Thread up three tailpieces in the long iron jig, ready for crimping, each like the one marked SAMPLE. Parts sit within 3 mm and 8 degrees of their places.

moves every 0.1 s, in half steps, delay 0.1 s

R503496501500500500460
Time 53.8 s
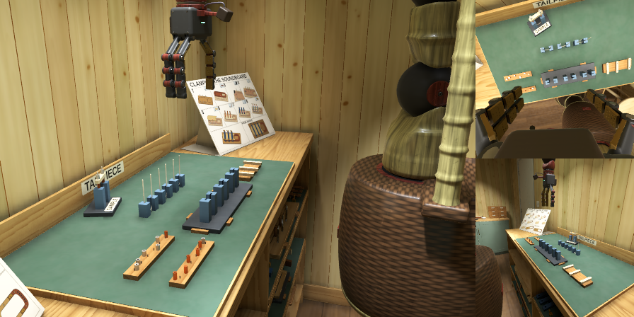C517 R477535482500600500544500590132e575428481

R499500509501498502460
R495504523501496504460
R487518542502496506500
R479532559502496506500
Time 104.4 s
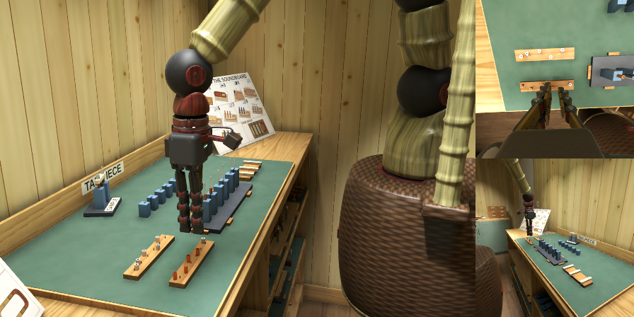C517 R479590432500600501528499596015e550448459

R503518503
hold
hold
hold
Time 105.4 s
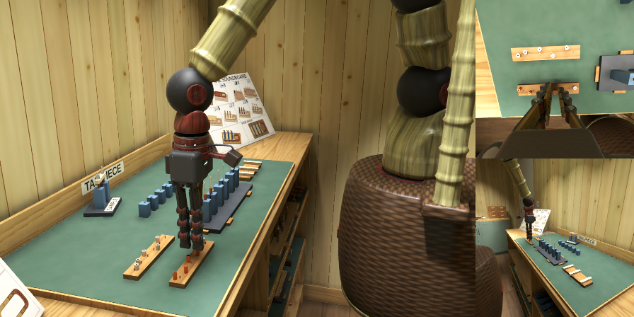C517 R479596431499600500529500596015e547450458

R501516502
R500514500
hold
R504500501499498498500
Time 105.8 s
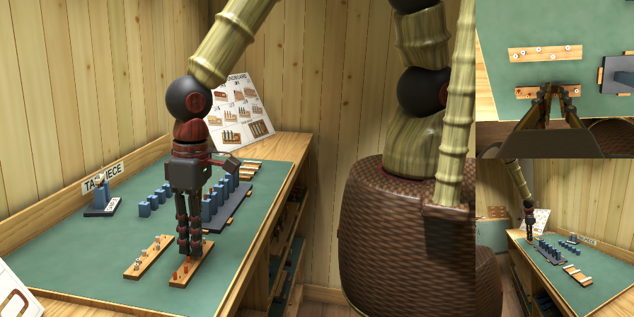C517 R478600431499600500529500596015e545452457

R505496503
R503498503500500500485
R503498501
hold
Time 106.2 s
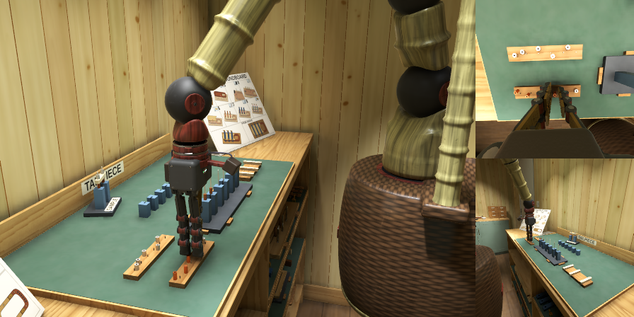C517 R479600432500600500528500596015e545452457

hold
hold
R503498501
hold
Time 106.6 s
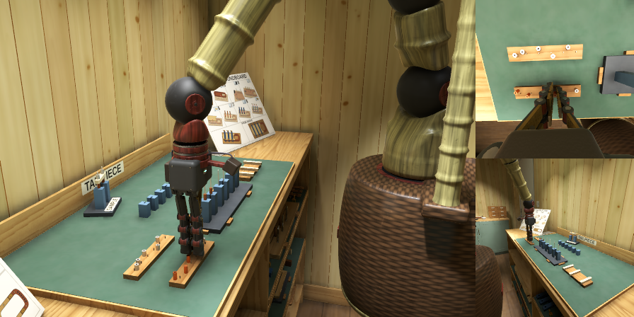C517 R479600431500600500528500596007e545452457

hold
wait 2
R503482501
R503464503
R503436510
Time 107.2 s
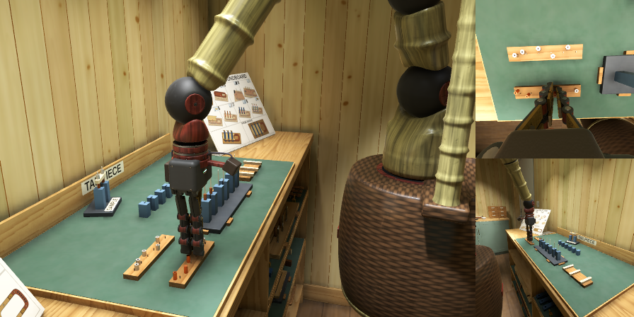C517 R479600432500600500528500596006e545452457

R507420523
R509412546
R514420567
R513432584
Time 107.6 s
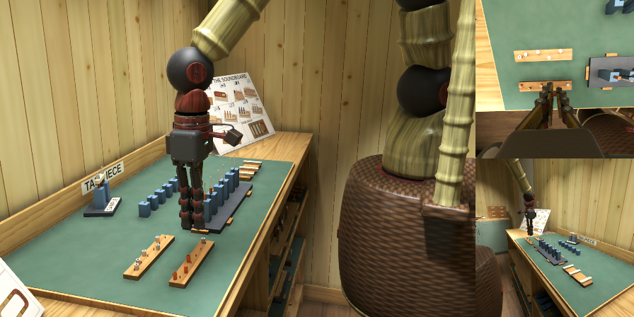C517 R479586436499600500528500596006e553445462

R512446595
R515458603
R516466606
R516470606
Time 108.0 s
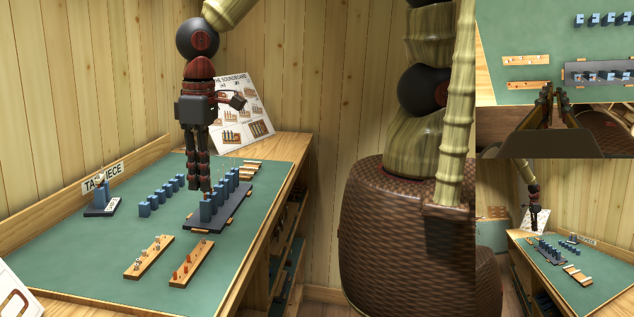C517 R482574454500600499528501596006e562438472

R517476608
R517482608
R518488606
R513496592
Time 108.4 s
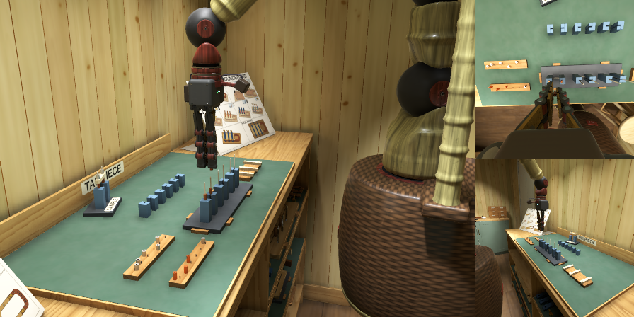C517 R484570473500600499528501596006e567435480

R512506576
R507518548
R506520523
R504514507
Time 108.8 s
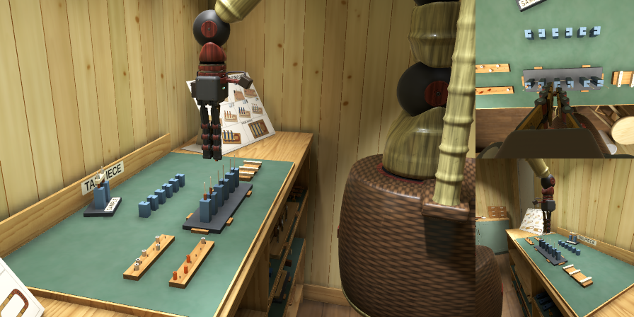C517 R486571491500600499528501596006e568435484

hold
hold
R503496501
hold
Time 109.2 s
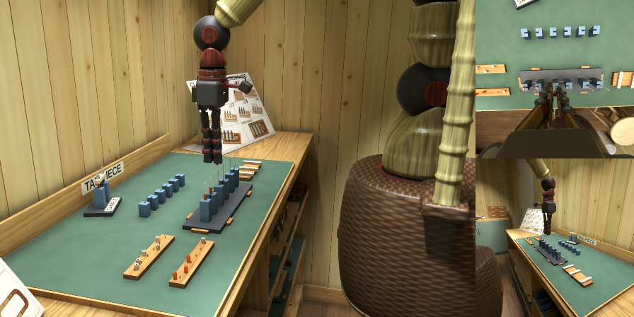C517 R487573492500600500528500596006e567435485

hold
hold
hold
hold
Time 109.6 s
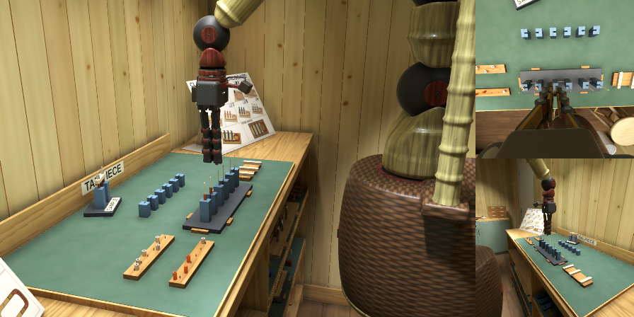C517 R486573492500600500528500596006e566436485

R504498501
R504504501
R504508501
R504510501
R504508501
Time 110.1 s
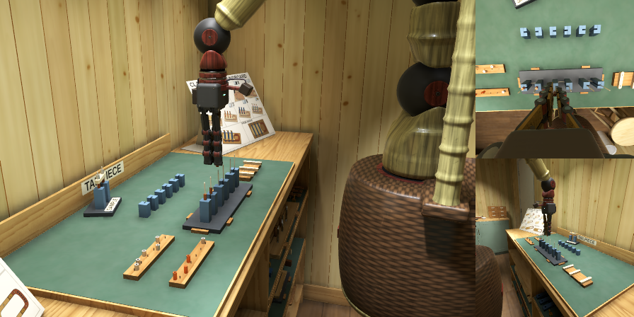C517 R487575492500600500528500596006e566436485

R504508501
R504508501
R503508501
R503510501
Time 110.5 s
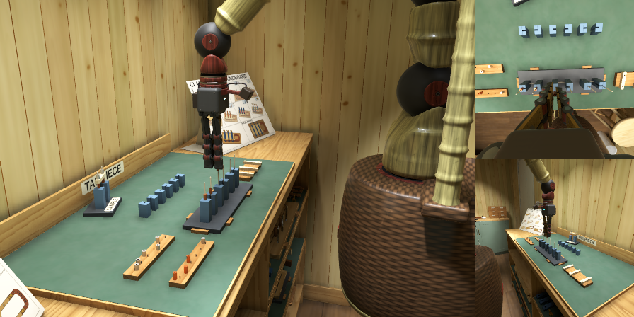C517 R487577492500600500528500596006e565437485

R503510501
R504510501
R504508501
R504508501
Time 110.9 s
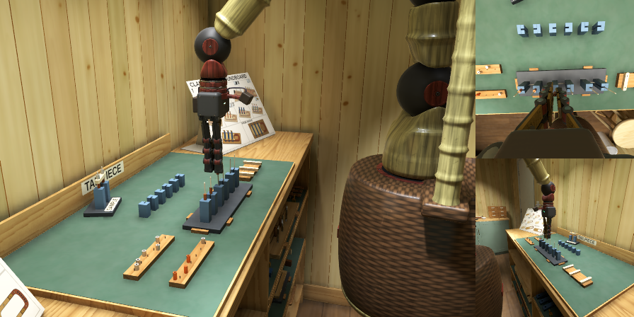C517 R487580492500600500528500596006e563438485

R503508501
R503510501
R503510501
R503508501
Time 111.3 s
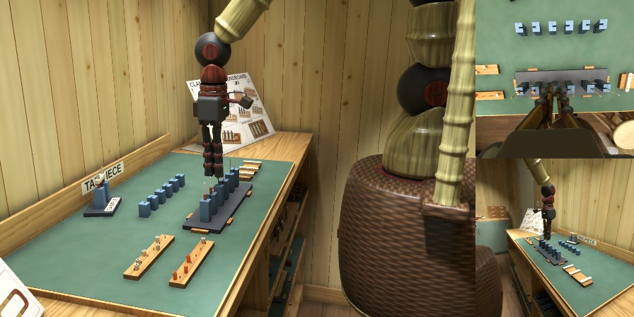C517 R487582492500600500528500596006e562438485

R503508501
R503508501
R503508501
R503508501
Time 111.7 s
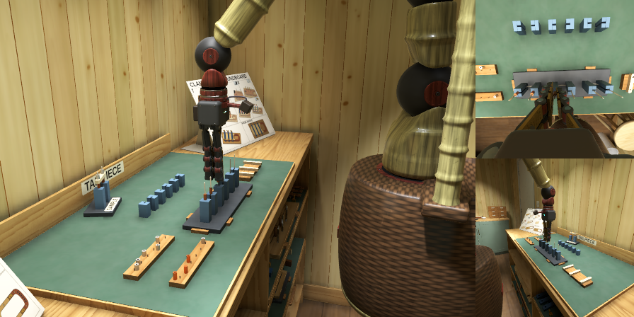C517 R487585492500600500528500596006e560439485

R503510501
R503508501
R503504501500500500510
R503498501500500500509
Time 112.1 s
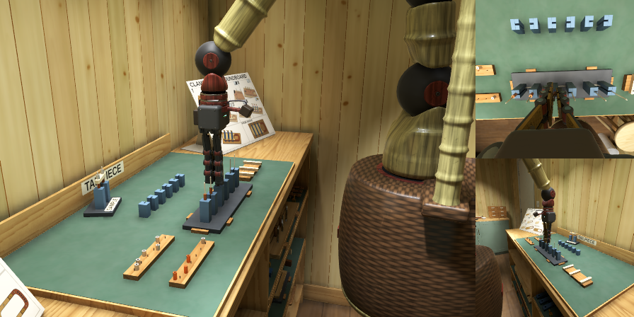C517 R487587492500600500528500596006e559440485

hold
hold
R504496501
hold
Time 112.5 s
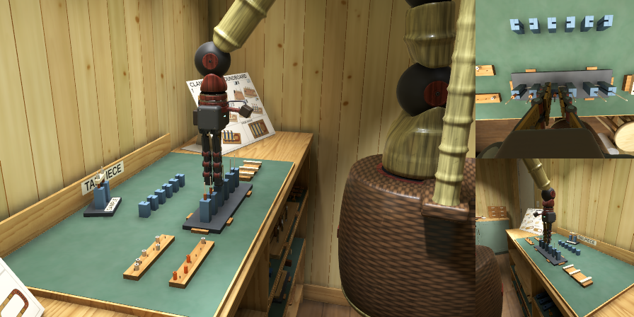C517 R487587492500600500528500596016e559441485

hold
hold
R503482501
R502462499
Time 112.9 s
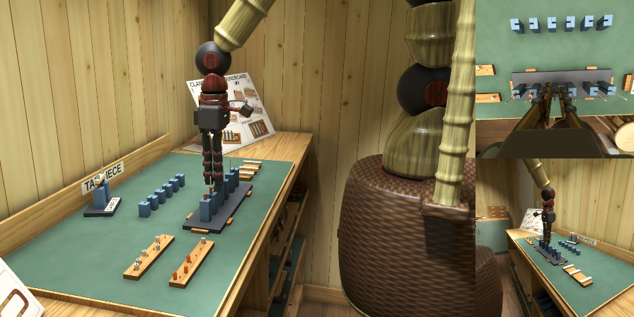C517 R487587492500600500528500596015e559440485

R501438497
R501426489
R496432461
R489454428
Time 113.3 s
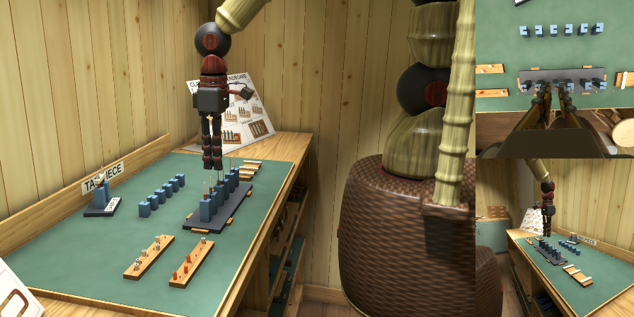C517 R487575490500600500528500596015e565436485

R483480404
R482500394
R483514392
R484518394
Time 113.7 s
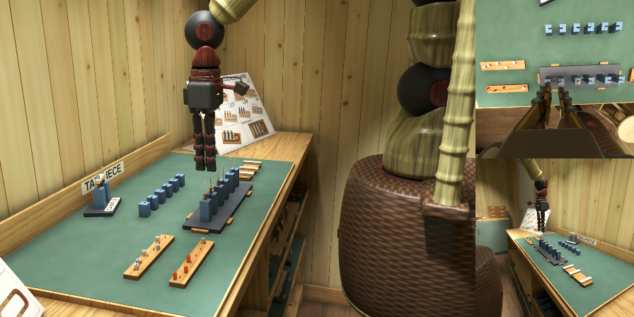C517 R483572471500600501528499596015e565436478

R484524394
R482528394
R483534396
R483538398
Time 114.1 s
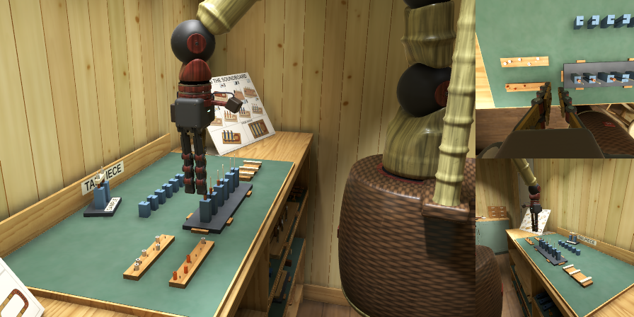C517 R479577449500600501528499596015e559440470

R485542402
R487548408
R490556430
R493558452
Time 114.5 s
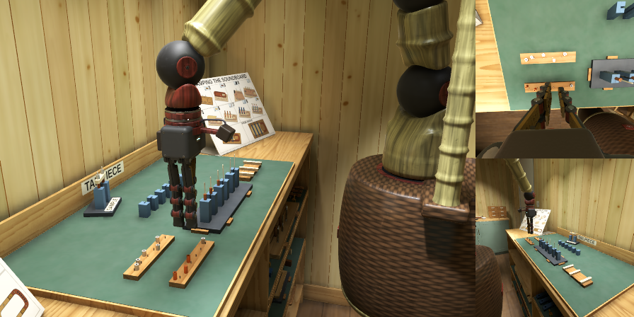C517 R476587429501600501528499596015e551446459

R497548478
R500532494
R503516503
R505504503
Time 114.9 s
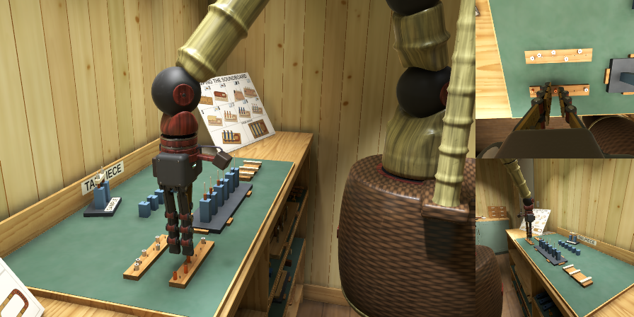C517 R475596425500600501528499596015e545452454

hold
hold
hold
hold
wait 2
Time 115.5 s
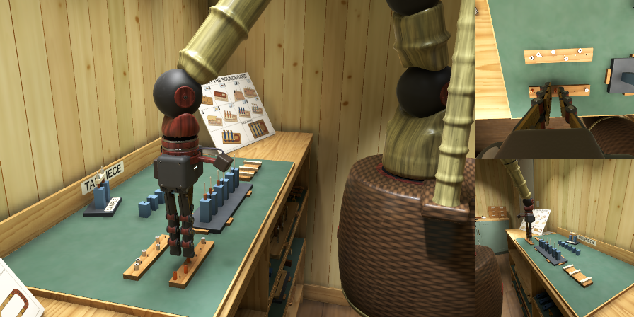C517 R475596425500600500528500596015e545453454

R501504502
R501512502
R501518504
R503514503
R503508501
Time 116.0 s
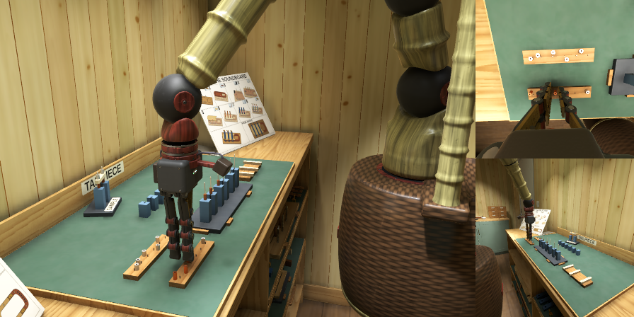C517 R475599425500600500528500596015e543454454

hold
hold
R503496501500500500485
hold
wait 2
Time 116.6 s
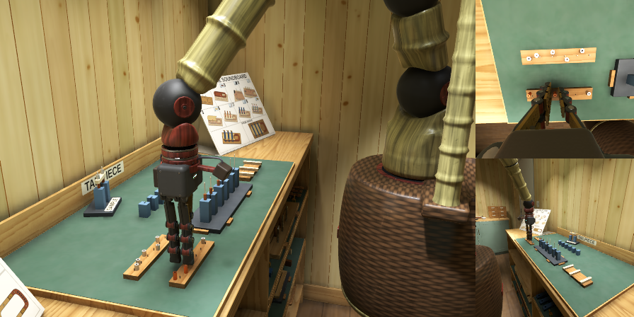C517 R475600425500600500528500596015e542455454

hold
hold
hold
hold
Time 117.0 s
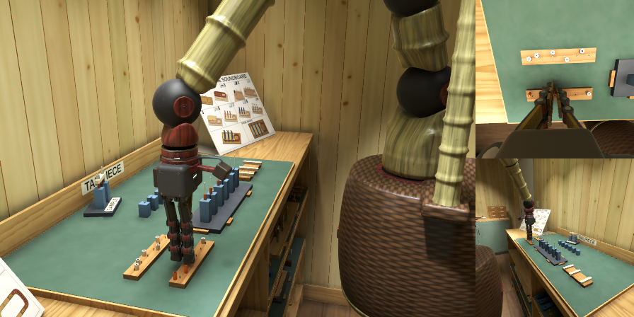C517 R475600425500600500528500596007e542455454

hold
hold
R503480501
R503462503
R507434515
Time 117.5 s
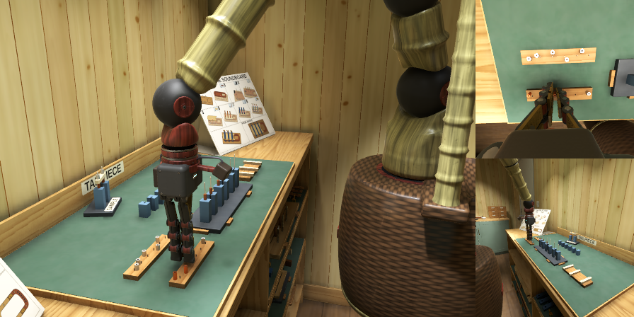C517 R475600425500600500528500596006e543455454

R510420530
R514414554
R517422577
R520438594
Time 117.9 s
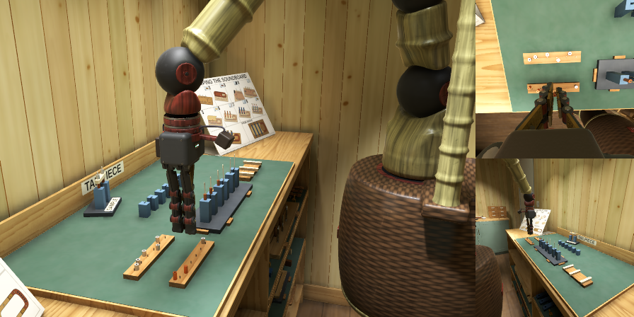C517 R476586431500600500528500596006e551446459

R521452603
R523464608
R524468610
R525472610
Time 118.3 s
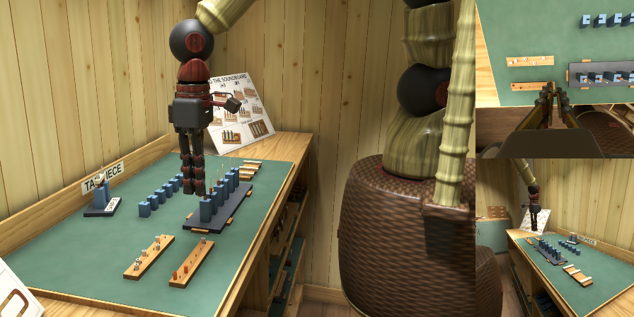C517 R480575451500600499528501596006e559439470

R526476611
R524480612
R523484615
R524488612
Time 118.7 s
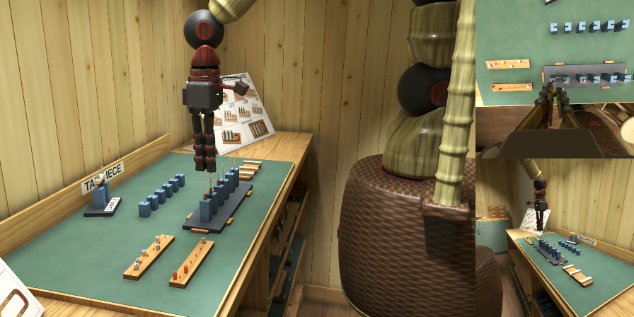C517 R484571473500600499528501596006e566435479

R524492610
R522500598
R518508580
R511516553
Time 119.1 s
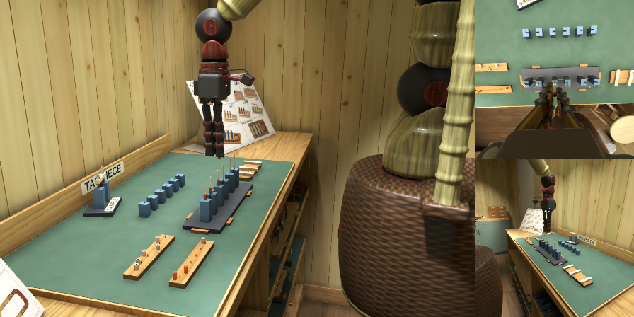C517 R488569492500600499528501596006e570434486

R507520527
R505514509
R503504503501500502500
hold
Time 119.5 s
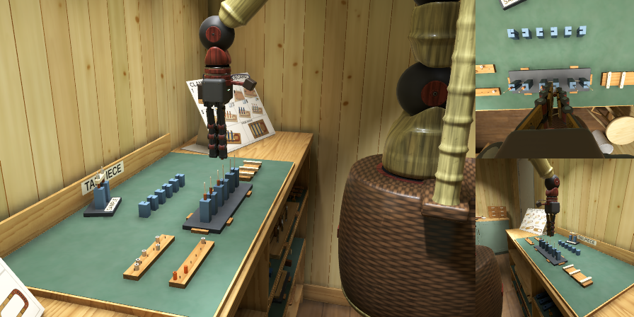C517 R489573501501600500528500596006e568435488

hold
hold
hold
hold
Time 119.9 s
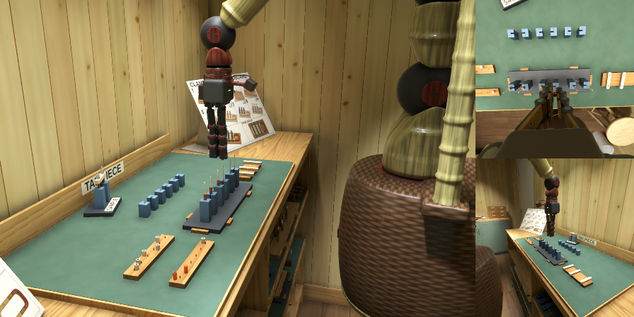C517 R490573502500600500528500596006e568435488

hold
R504498499
R504502499
R504508499
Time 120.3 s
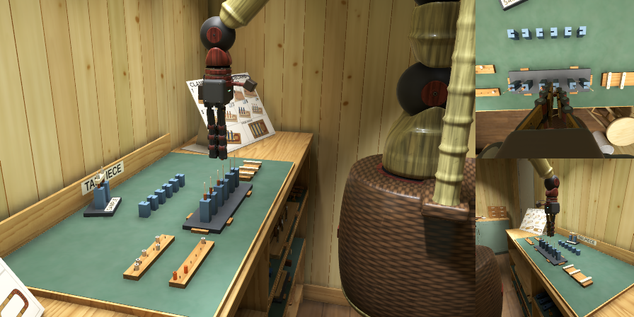C517 R489573501500600500528500596006e568435488

R504510501
R504510501
R504508501
R503508501
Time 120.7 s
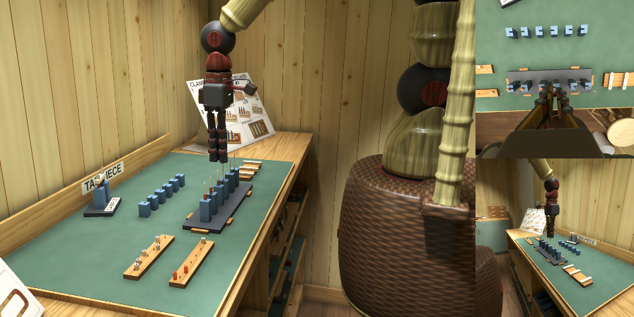C517 R490576501500600500528500596006e567436488

R503510501
R503510501
R504510501
R504508501
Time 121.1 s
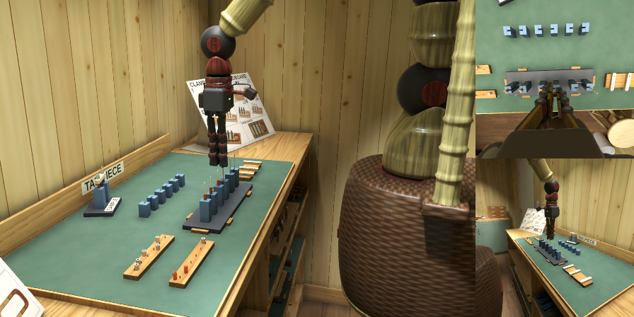C517 R490579501500600500528500596006e566437488

R503508501
R503508501
R503508501
R503508501
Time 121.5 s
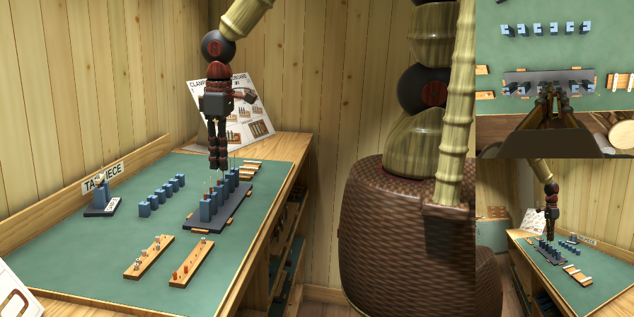C517 R490581501500600500528500596006e564438489

R503508501
R504510501
R504510501
R504510501
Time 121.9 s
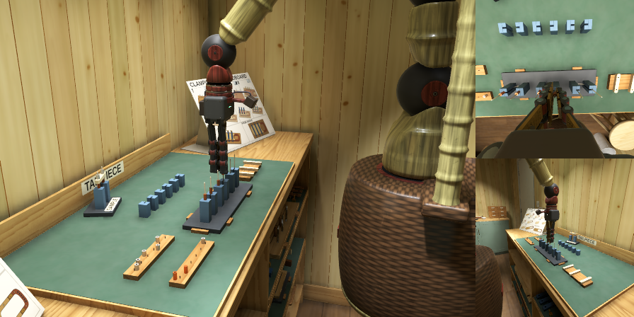C517 R490583501500600500528500596006e563439489

R503508501
R503508503
R503508503
R504506501
